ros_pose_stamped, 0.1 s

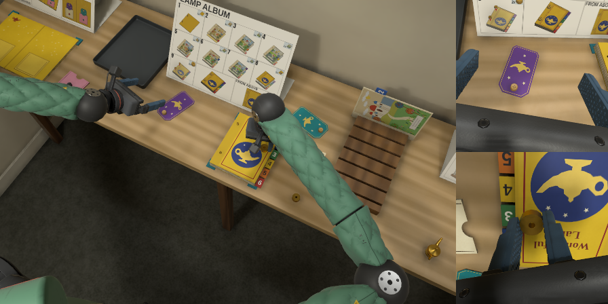R 795 -121 67, 0 0 -100, -29 96 0, 24. L 737 250 180, 80 -19 -57, -23 -97 0, 110. Base. Camera 229 -347 1193, 39 25 -89, 49 -87 -3
right_pose: {position: {x: 0.7952, y: -0.1213, z: 0.0673}, orientation: {x: -0.146, y: 0.989, z: -0.001, w: 0.002}}
right_gripper: {position: 0.0237}
left_pose: {position: {x: 0.7372, y: 0.2497, z: 0.1798}, orientation: {x: 0.881, y: -0.103, z: 0.458, w: 0.055}}
left_gripper: {position: 0.1100}
base: {forward: 0.0000, left: 0.0000, turn_left: 0.000}

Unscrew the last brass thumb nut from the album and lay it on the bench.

right_pose: {position: {x: 0.7756, y: -0.1710, z: 0.0670}, orientation: {x: -0.037, y: 0.999, z: -0.001, w: 0.002}}
right_gripper: {position: 0.0002}
left_pose: {position: {x: 0.7372, y: 0.2492, z: 0.1797}, orientation: {x: 0.882, y: -0.103, z: 0.457, w: 0.054}}
base: {forward: 0.0000, left: -0.0001, turn_left: 0.000}
